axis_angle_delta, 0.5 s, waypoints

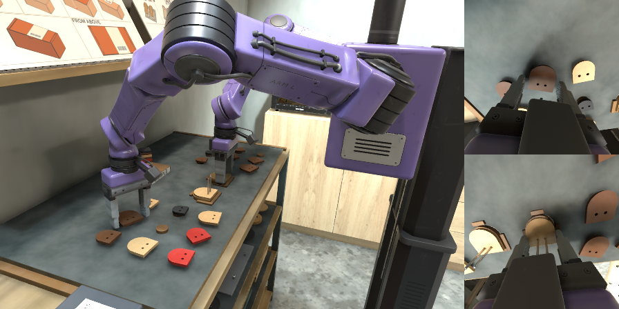R 416 -35 35, 0 0 -100, 0 -100 0, 55. L 538 268 34, 0 0 -100, -46 -89 0, 66. Base. Camera 120 809 443, 29 -89 -36, -95 -32 4

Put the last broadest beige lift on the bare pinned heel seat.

right position: 0.0 0.0 0.0; rotation: -0.23 0.00 -0.97 0.3; gripper: 6.6
left position: 0.0 0.0 0.0; gripper: 5.0
base: 0.0 0.0 0.0
